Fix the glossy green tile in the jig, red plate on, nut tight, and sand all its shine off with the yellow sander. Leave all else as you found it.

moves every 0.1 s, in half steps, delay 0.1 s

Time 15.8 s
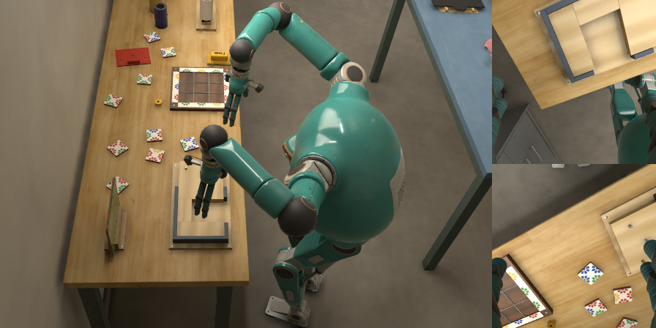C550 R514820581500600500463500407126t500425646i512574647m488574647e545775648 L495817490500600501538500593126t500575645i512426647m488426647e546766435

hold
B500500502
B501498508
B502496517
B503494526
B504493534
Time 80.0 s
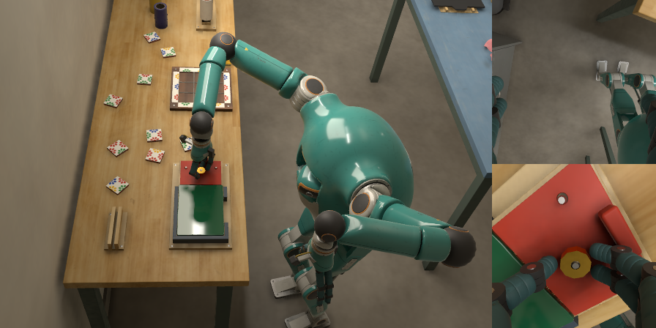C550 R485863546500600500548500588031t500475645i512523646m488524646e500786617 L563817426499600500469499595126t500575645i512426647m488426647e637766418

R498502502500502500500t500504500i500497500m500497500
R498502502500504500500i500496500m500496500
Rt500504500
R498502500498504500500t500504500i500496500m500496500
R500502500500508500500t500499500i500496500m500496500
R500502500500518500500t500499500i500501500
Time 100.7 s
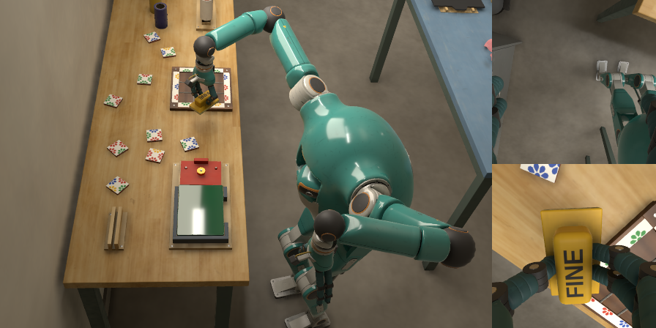C550 R483844608500600501421499561026t500478645i512521646m488521646e536786657 L563817426499600500469500595126t500575645i512426647m488426647e637766418

R485500379498468500500i500478491
R483500379498468500500e423470428
R483500379498470500500e428470421
R485498379500470500500e430474413
R486500381500470500500e435480406
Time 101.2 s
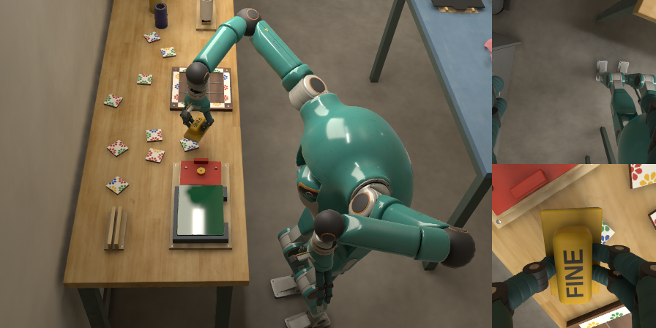C550 R479844574500600500406500535026t500478645i512521646m488521646e514778636 L563817426499600500469500595126t500575645i512426647m488426647e637766418

R484500381498470500500
R485502379498472500500
R485506379498472500500
R486516383500474500500
R485530389500476500500e467514392
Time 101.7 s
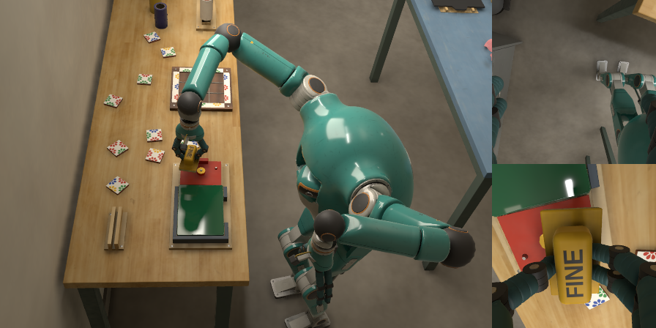C550 R475845541500600500400500508026t500478645i512521646m488521646e500778607 L563817426499600500469500595126t500575645i512426647m488426647e637766418

R489550415498480502500
R492564444498484502500
R496550474
R499528494
R500516502
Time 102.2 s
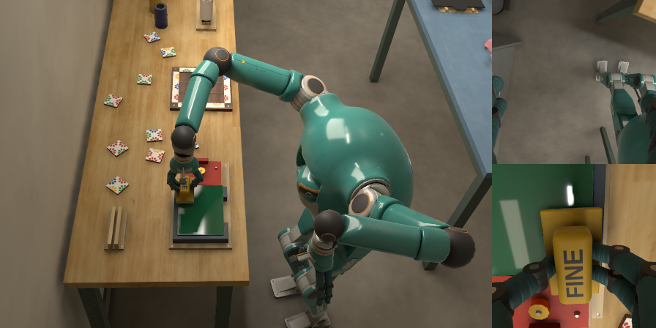C550 R473857524500600500400500494026t500478645i512521646m488521646e495784594 L563817426499600500469500595126t500575645i512426647m488426647e637766418

R500514502
R500508500500498500500
hold
hold
R502512451m500478492
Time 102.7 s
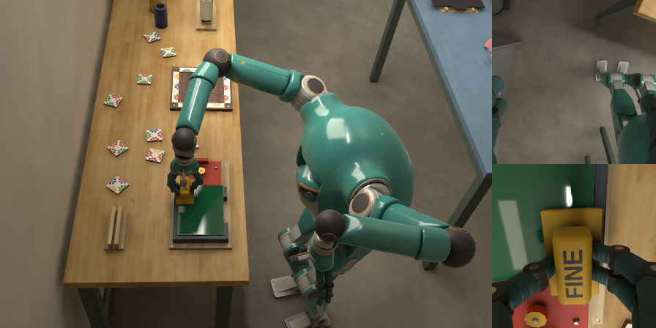C550 R473859524499600500400499493026t500478645i512521646m488520646e495785594 L563817426499600500469500595126t500575645i512426647m488426647e637766418

R503514400e498516403
R508516379e504520382
R507516377e514524380
R508514379e522532379
R506514395e526532394
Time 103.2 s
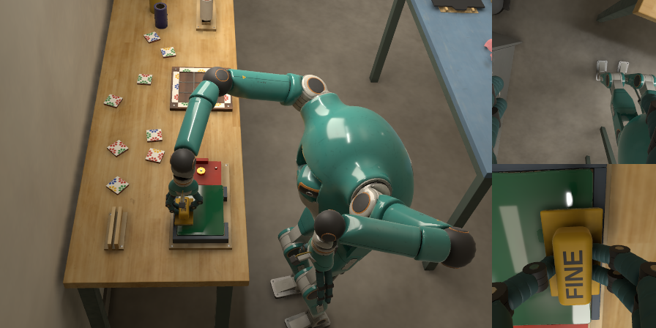C550 R474859498500600500400500494026t500478645i512521646m488520646e497789564 L563817426499600500469500595126t500575645i512426647m488426647e637766418

R502514486e502508487
R496514582e476482587
R491514637e470478633
R493514647e481482637
R493514647e493488635
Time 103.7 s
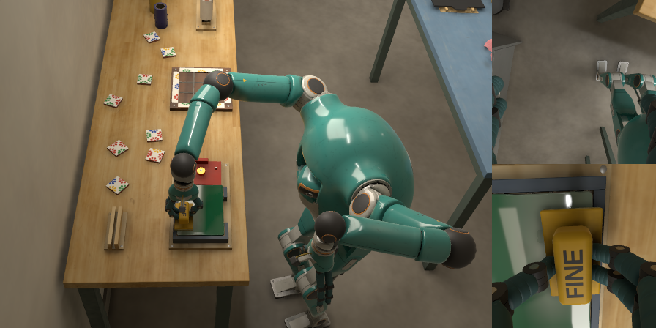C550 R474859503499600499400499493026t500478645i512521646m488521646e495787574 L563817426499600500469499595126t500575645i512426647m488426647e637766418

R495514627e502494615
R501514532e500502522
R506514428e495512424
R508514369e499520374
R510514358e509528364
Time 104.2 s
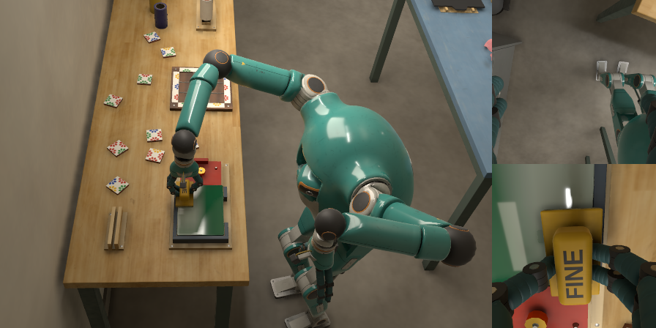C550 R473859518499600499400499493026t500478645i512521646m488521646e495785588 L563816427499600500469500595126t500575645i512426647m488426647e637766418

R510514358e523534360
R510514383e528536381
R506514477e504510479
R497514580e478482583
R491514637
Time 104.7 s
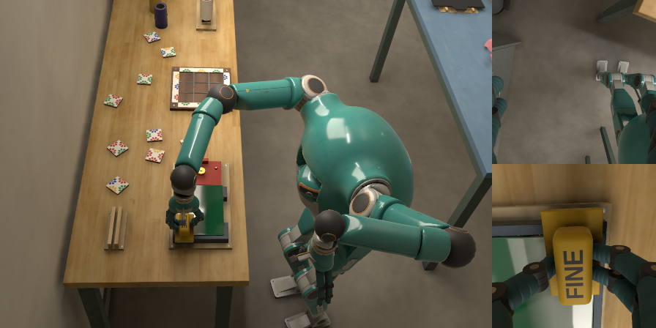C550 R475859490500600500400500493026t500478645i512521646m488521646e498790561 L563817426499600500469499595126t500575645i512426647m488426647e637766418

R491514650
R493514647
R495514627e503490613
R501514528e501498518
R506514428e495512424
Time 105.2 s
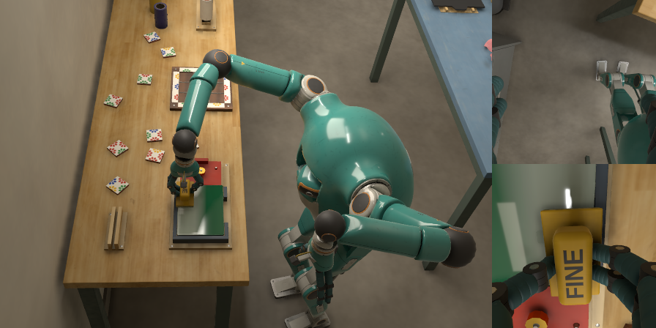C550 R473859526499600499400499494026t500478645i512521646m488521646e495784594 L563817426499600500469499595126t500575645i512426647m488426647e637766418

R510514370e497524375
R510514358e509526364
R510514358e522532358
R510514381e530532379
R506514475
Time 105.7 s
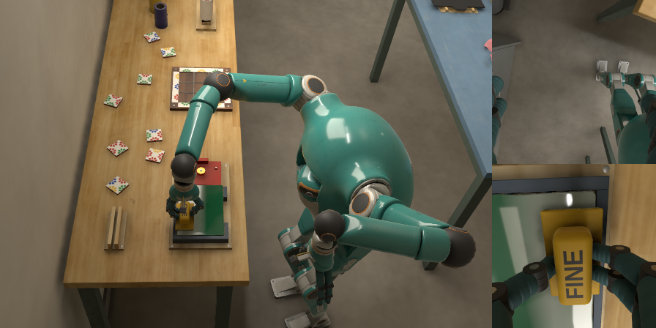C550 R475859496500600500400500494026t500478645i512521646m488521646e497789566 L563817426499600500469500595126t500575645i512426647m488426647e637766418

R497514580
R491514637
R491514650e481482639
R495514645e496480633
R499514626
